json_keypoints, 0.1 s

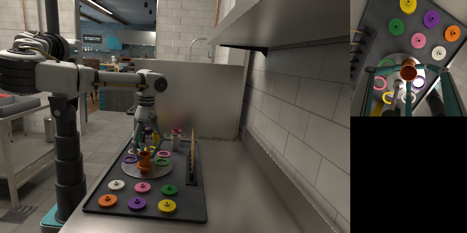R 487 -284 91, 0 0 -100, -100 -2 0, 43, tips 0 -28 199, 24 13 200, -25 15 199. Base. Camera 639 -1026 462, -6 96 -26, 100 8 6
{"arm": {"points": [487.4, -285.0, 210.9, 518.6, -283.6, 90.7, 455.3, -285.2, 91.0], "thumb": [0.0, -27.8, 199.2], "index": [23.8, 13.3, 199.5], "middle": [-25.1, 14.6, 199.2]}, "base": [0.0, 0.0, 0.000]}

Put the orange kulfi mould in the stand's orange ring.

{"arm": {"points": [487.5, -285.2, 211.1, 519.2, -283.5, 90.9, 454.6, -285.6, 91.2], "thumb": [0.0, -28.8, 199.2], "index": [24.8, 13.9, 199.5], "middle": [-26.2, 14.6, 199.3]}}
